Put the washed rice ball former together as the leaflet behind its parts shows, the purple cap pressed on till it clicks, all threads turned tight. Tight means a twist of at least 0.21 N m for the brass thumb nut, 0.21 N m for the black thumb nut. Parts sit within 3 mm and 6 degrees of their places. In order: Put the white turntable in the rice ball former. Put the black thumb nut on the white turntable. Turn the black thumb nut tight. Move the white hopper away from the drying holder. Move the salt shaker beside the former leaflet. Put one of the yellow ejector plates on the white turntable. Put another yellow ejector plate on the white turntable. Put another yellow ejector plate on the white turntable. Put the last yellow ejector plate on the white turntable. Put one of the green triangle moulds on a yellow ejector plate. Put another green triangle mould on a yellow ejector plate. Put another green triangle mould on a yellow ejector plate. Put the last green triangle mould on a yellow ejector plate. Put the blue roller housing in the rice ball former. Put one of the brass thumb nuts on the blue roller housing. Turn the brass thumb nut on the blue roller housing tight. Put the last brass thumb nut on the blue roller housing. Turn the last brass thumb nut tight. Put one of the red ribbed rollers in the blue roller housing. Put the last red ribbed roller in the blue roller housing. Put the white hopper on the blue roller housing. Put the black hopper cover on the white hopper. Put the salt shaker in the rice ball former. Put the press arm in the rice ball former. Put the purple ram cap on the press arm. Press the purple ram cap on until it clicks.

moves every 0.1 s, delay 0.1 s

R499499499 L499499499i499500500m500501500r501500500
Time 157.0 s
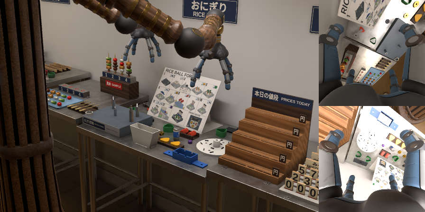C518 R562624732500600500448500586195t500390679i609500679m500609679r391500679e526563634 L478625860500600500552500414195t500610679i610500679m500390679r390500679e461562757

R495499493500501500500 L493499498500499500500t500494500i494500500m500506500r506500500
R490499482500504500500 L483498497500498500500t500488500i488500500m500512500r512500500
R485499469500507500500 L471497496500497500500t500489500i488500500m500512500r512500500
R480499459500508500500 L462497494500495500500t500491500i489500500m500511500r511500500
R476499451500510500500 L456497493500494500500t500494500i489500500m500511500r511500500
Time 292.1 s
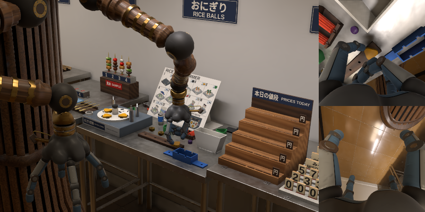C518 R436652533500600500592500539195t500390679i609500679m500609679r391500679e344546501 L524700738500600500575500434000t500466615i539500678m500508643r460500679e520569654

Lt500500506
Lt500501502m500505494r501500500
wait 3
Lt500499503
Lt500499504
Lt500499505
Lt500499506
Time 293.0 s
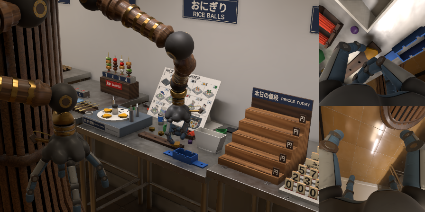C518 R436652533500600500592500539195t500390679i609500679m500609679r391500679e344546501 L524700738500600500575500434000t500466615i537500678m500508644r463500679e520569654

hold
hold
L490504506t500501502
L483509510m500505495
L486510508
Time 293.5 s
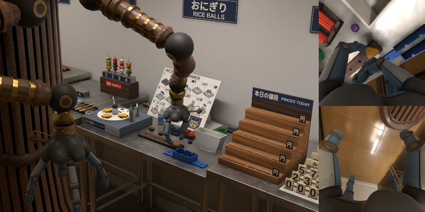C518 R436652533500600500592500539195t500390679i609500679m500609679r391500679e344546501 L521701740500600500575501434000t500466616i537500678m500507645r463500679e519570655

L493509504
L497507502t500500503
L499505501t500500504
L503503497t500499505m501504496
L507501494t500499506
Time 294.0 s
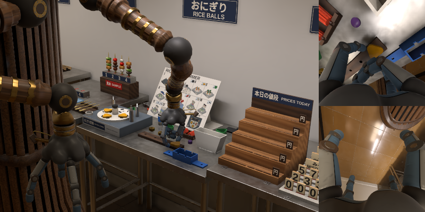C518 R436652533500600500592500539195t500390679i609500679m500609679r391500679e344546501 L519705741500600500575500434000t500466615i537500678m500508644r463500679e518575656

L508500492
L508499493t500500506
L506500498t500501502
L504500503i500501501m500505496
hold
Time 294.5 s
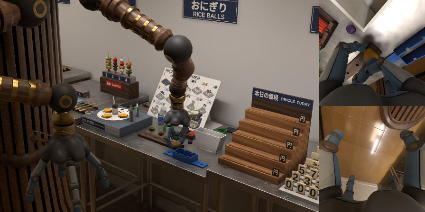C518 R436652533500600500592500539195t500390679i609500679m500609679r391500679e344546501 L523705738500600500575501434000t500466616i537500678m500507645r463500679e518573655

Lm500505495
Lt500500503
Lt500499504i500500499
Lt500499505i496499501r504500501
Lt500499506
Li492500497r508500497
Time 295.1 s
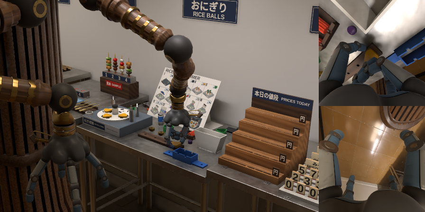C518 R436652533500600500592500539195t500390679i609500679m500609679r391500679e344546501 L523705738500600500575500434000t500466616i536500680m500507644r464500679e518573655

Lt500501502i491500497r508500497
Li491500497m500505496r508500497
Li492500497r508500497
Li492500496m500505495
Lt500500503r508500496
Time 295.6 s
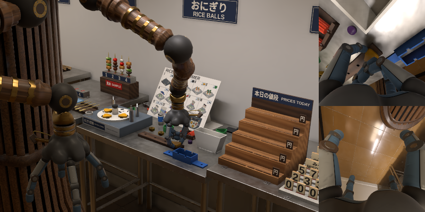C518 R436652533500600500592500539195t500390679i609500679m500609679r391500679e344546501 L523705738500600500575500434000t500467615i531500679m500508644r469500678e518573655

Lt500499504
Lt500499505
Lt500499506
hold
hold
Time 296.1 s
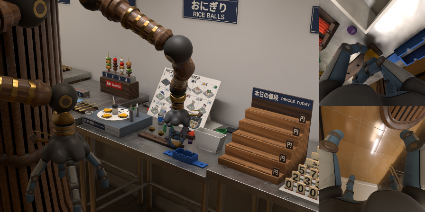C518 R436652533500600500592500539195t500390679i609500679m500609679r391500679e344546501 L523705738500600500575500434000t500466616i531500678m500507644r469500677e518573655

L499498501
L499495501
L500492501
L500491501
L500490501
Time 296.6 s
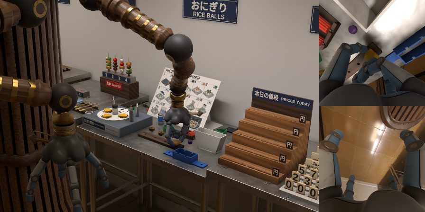C518 R436652533500600500592500539195t500390679i609500679m500609679r391500679e344546501 L523703738500600500575500434000t500466616i531500678m500507645r469500677e519572655

L498487503
L492483510500498500500
L485478518500497500500
L478472526499496500500
L472466533499494500500e515493519
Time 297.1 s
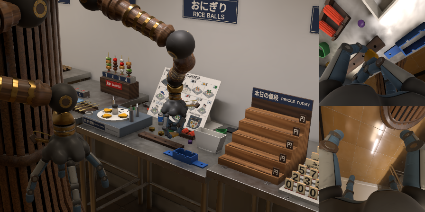C518 R436652533500600500592500539195t500390679i609500679m500609679r391500679e344546501 L519693743500600500577500436000t500466616i531500678m500507645r469500677e520568655

L469463537500493500500e517493525
L467463539500493500500
L466465540500493500500
L465467541499493500500
L463472543499493501500
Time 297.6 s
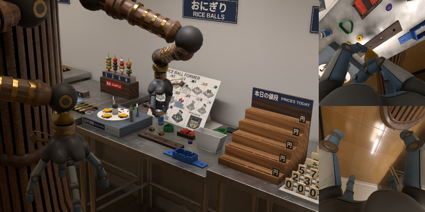C518 R436652533500600500592500539195t500390679i609500679m500609679r391500679e344546501 L502673764501600500584500446000t500466616i531500678m500507645r469500677e529566669

L461478546500492501500
L460485547500492500500
L459492548500493500500e505516564
L459501549500493500500
L459509548500492500500
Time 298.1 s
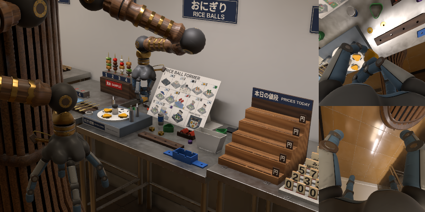C518 R436652533500600500592500539195t500390679i609500679m500609679r391500679e343546501 L480664789501600500591499459000t500466616i531500678m500507645r469500677e535573701

L460517546500492500500
L462521545501493500500
L465524540501493500500
L470525535501494500500e481516541
L477526527501496500500e484513529
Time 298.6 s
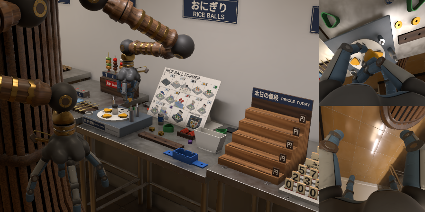C518 R436652533500600500592500539195t500390679i609500679m500609679r391500679e343546501 L459675813501600499596499473000t500466616i531500678m500507645r469500677e527586735

L484526519502497500500e486512518
L492522510502498500500
L497517504
L500510501
L500505500
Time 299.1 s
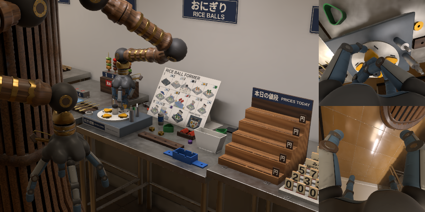C518 R436652533500600500592500539195t500390679i609500679m500609679r391500679e344546501 L453686820501600500597499476000t500466616i531500678m500507645r469500677e520592745

hold
hold
hold
hold
hold
hold
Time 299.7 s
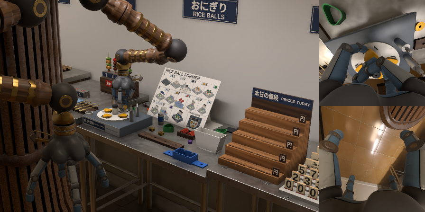C518 R436652533500600500592500539195t500390679i609500679m500609679r391500679e344546501 L453687820501600500597500476000t500466616i531500678m500507645r469500677e519593745

hold
L499500500
L500501500500500502500
L501501500501499504500
L502501500501499505500
L501502500501500505500
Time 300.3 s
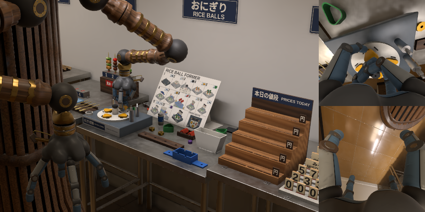C518 R436652533500600500592500539195t500390679i609500679m500609679r391500679e344546501 L453688820497600501597504477000t500466616i531500678m500507645r469500677e520593743

L500503500
L499504500
L499504501
L499503501
hold
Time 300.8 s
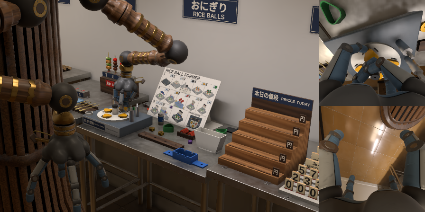C518 R436652533500600500592500539195t500390679i609500679m500609679r391500679e344546501 L454689820493600502597507477000t500466616i531500678m500507645r469500677e520594740

hold
hold
Lt500501503i504500499m500505495r496500499
hold
Lt500500504
Lt500499505i505500500r495500500
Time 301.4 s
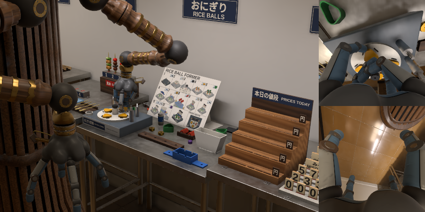C518 R436652533500600500592500539195t500390679i609500679m500609679r391500679e344546501 L454690820493600502597507477000t500466615i534500677m499508644r466500676e520594740

Li505500501r494500501
Lt500501502r495500502
Li502500502r498500502
Lt500501502i501500501
Lr500500501
Lt500500503
Lt500499504m501504495
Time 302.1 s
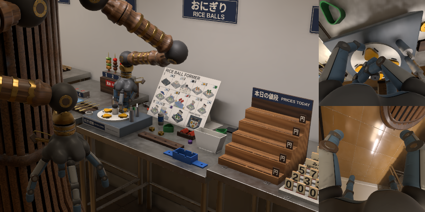C518 R436652533500600500592500539195t500390679i609500679m500609679r391500679e344546501 L454690820493600502597507477000t500467615i539500679m499508644r460500679e520594740

Lt500499505
L500499500t500499506
L500494500m500504496
L499487501m500504496
L499477502500502500500t500501502m500504496
L499468502500505500500
L500466505499514499500e504494501
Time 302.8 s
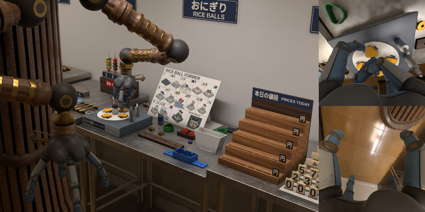C518 R436652533500600500592500539195t500390679i609500679m500609679r391500679e344546501 L454683820493600502597507476000t500466616i539500679m500507645r460500679e522592740

L500468508499522499500m500504496e500500502
L500481507499516500500t500500504m500504496
L499495503
L499500501500501500500t500499505m500504496
Lt500499506
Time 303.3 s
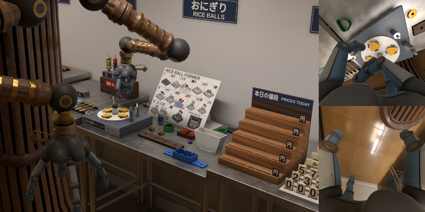C518 R436652533500600500592500539195t500390679i609500679m500609679r391500679e344546501 L454671823494600503588507453000t500466615i539500679m500508644r460500679e522591740

L499499501500502500500t500512528i489500500m500482524r512500500
L499493507500513499500t500549556i494500500m500459535r506500500
L501487513499525499500t500570560i501500500m501457529r499500499
L501488516499530499500t500564542i511500500m501465513r488500500
L501492518499531499500t500545515i515500500m500476504r485500500e487514507
